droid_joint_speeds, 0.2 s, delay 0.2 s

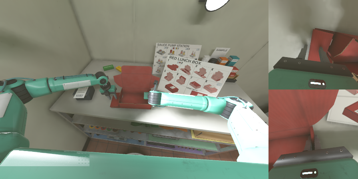R joints 64 34 -89 116 -161 84 -95, 592 -98 48, 71 -2 -70, 0 -100 3, 9. L joints 78 47 -97 103 85 -68 55, 564 201 18, 1 -19 -98, 0 -98 19, 42. Torso joints 689. Base. Head 3 47. Camera 130 5 599, 68 4 -74, 5 -100 0

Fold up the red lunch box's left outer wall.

[0.00, 0.00, 0.00, 0.00, 0.00, 0.00, 0.00, 0.94, 0.00, -0.07, 0.01, -0.01, -0.02, -0.02, 0.07, 0.62, 0.000, 0.000, 0.000, 0.00, 0.00, 0.00]
